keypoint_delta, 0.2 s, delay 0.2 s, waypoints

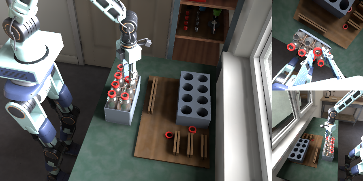R -19 861 849, 0 100 0, 58 0 -82, 36. Base. Camera 1101, 1 75 66, 100 -1 0

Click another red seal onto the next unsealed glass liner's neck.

R496531498505499493495499508 B500500500
